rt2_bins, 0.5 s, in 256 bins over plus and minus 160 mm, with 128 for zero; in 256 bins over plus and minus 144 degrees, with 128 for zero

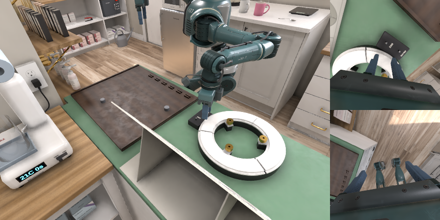R 416 -28 233, 0 0 -100, 0 -100 0, 110. L 54 649 75, 0 1 -100, -34 -94 -1, 36. Base. Camera 130 1200 559, 11 -75 -65, -99 -11 -5

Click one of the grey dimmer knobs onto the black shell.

0 128 128 128 128 128 128 0 220 81 125 128 128 133 172 128 128 128
